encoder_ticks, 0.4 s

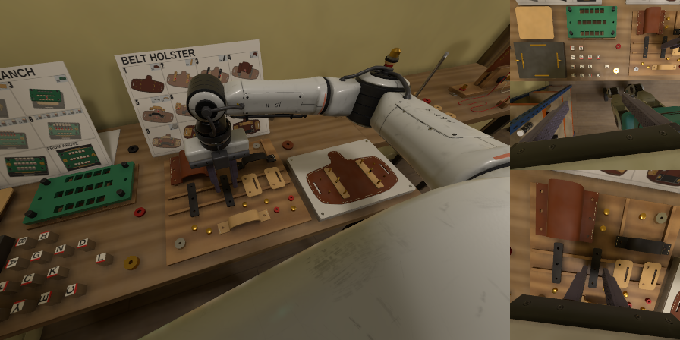R joints 78 27 -83 101 -100 94 81, 434 -84 39, 0 0 -100, -14 -99 0, 36. L joints 142 68 -100 117 127 -114 56, 300 309 314, 0 0 -100, 0 -100 0, 128. Torso joints 369. Base. Head -25 52. Camera 138 -32 473, 56 -26 -79, -43 -90 0
2939,2356,1108,3201,914,3119,2974,36,3668,2824,907,3383,3488,749,2680,128,369,0,0,2048,1759,2638

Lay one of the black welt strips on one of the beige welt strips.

2921,2356,1095,3197,893,3100,2971,36,3668,2824,907,3384,3488,749,2680,128,369,0,0,2048,1761,2637
